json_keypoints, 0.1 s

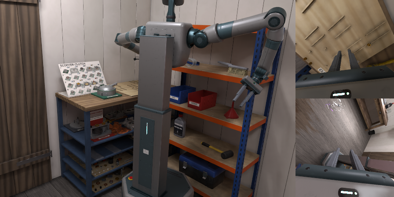R 17 -529 1044, -64 30 -71, -31 74 60, 42. L 570 583 950, -1 -1 -100, 66 75 -1, 28. Base. Camera -1514 -884 1470, 80 53 -28, 56 -82 4
{"right": {"points": [93.9, -565.7, 1128.8, 26.6, -552.2, 1025.6, 7.4, -506.3, 1062.8]}, "left": {"points": [571.0, 583.5, 1069.9, 585.4, 600.7, 949.6, 553.8, 564.9, 950.2]}, "base": [0.0, 0.0, 0.000]}

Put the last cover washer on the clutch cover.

{"right": {"points": [93.6, -565.6, 1129.1, 26.5, -552.2, 1025.7, 7.1, -506.0, 1063.1]}, "left": {"points": [636.4, 573.6, 1052.8, 651.8, 591.2, 932.7, 619.8, 555.7, 932.9]}, "base": [0.1, 0.0, 0.000]}
